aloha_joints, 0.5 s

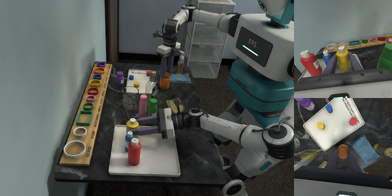R joints 83 66 -83 120 88 -92 -66, 386 -284 79, 0 0 -100, -86 -51 0, 39. L joints 64 33 -96 95 -21 -49 -79, 660 73 60, 93 -26 -24, -27 -96 0, 45. Torso joints 268. Base. Camera 848 784 710, -27 -78 -56, -96 28 7
[1.114, 0.581, -1.676, 1.665, -0.365, -0.863, -1.383, 0.35, 1.455, 1.147, -1.453, 2.098, 1.535, -1.603, -1.154, 0.30, 0.268, 0.000, 0.000, 0.000]

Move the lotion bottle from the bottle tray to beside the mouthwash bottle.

[1.170, 0.604, -1.690, 1.711, -0.305, -0.864, -1.409, 0.27, 1.488, 1.144, -1.429, 2.087, 1.574, -1.644, -1.101, 0.21, 0.269, 0.000, 0.000, 0.000]
